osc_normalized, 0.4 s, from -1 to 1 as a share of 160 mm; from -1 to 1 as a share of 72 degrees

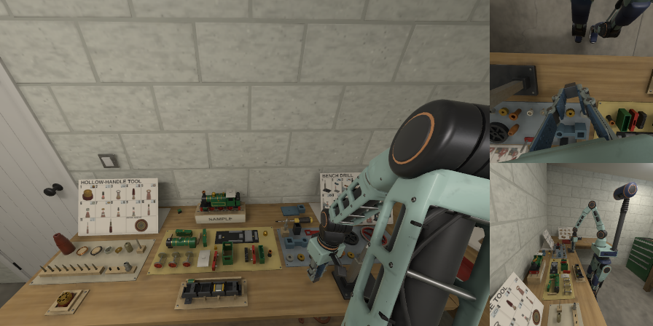R 344 -144 103, 1 0 -100, -29 96 0, 26. Base. Camera 11 132 759, 88 -3 -48, -3 -100 0

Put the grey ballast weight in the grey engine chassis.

[0.000, 0.000, 0.000, 0.000, 0.000, 0.000, 0.78, 0.000, 0.312, -0.001]
